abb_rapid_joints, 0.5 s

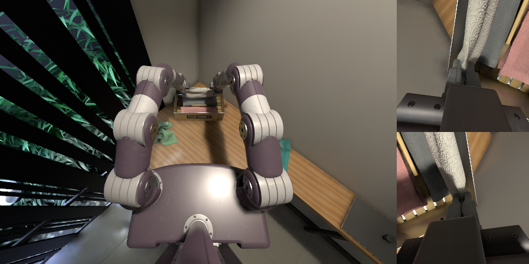R joints -8 62 9 68 0 10 -82, 674 -103 941, 50 7 -86, 87 -2 50, 7. L joints -9 59 15 64 -1 11 -80, 671 92 939, 50 -8 -86, -87 -2 -50, 11. Torso joints 801. Base. Head 0 63. Camera 8 0 1657, 45 0 -89, 0 -100 0
T_ROB_R: MoveAbsJ [-8.0,61.8,9.5,67.9,0.3,10.5,-82.4], vmax, fine, tool0;
T_ROB_R: g_MoveTo 7.5;
T_ROB_L: MoveAbsJ [-9.2,59.2,15.4,64.1,-1.3,10.9,-79.8], vmax, fine, tool0;
T_ROB_L: g_MoveTo 10.9;
Set_torso [800.9];
Set_base [0.0,0.0,0.0];
Set_head [0.1,62.9];

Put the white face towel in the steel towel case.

T_ROB_R: MoveAbsJ [-7.7,70.2,7.1,59.0,-0.5,12.0,-81.8], vmax, fine, tool0;
T_ROB_R: g_MoveTo 0.0;
T_ROB_L: MoveAbsJ [-8.7,68.2,12.4,55.2,-0.8,12.9,-80.8], vmax, fine, tool0;
T_ROB_L: g_MoveTo 6.6;
Set_base [-0.1,0.0,0.0];
